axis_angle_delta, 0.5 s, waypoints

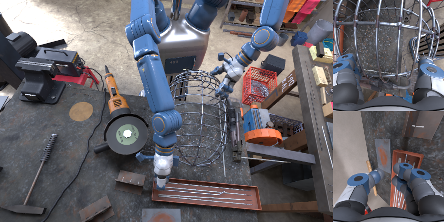R 793 -254 103, 65 -18 -74, -69 26 -67, 14, tips 0 -19 116, 15 18 117, -15 18 117. L 483 48 195, 7 -52 -85, -96 20 -20, 115, tips 0 70 116, 15 -69 117, -15 -68 117. Camera 876 -309 739, -47 18 -86, 23 97 8

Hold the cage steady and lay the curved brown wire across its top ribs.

right position: -5.3 -3.1 8.0; rotation: 0.60 0.22 -0.77 4.8; gripper: 1.5; thumb: 0.0 0.0 0.0; index: 0.0 0.0 0.1; middle: 0.0 0.0 0.0
left position: 0.0 0.0 0.0; thumb: 0.0 0.0 0.0; index: 0.0 -0.1 0.0; middle: 0.0 0.0 0.0
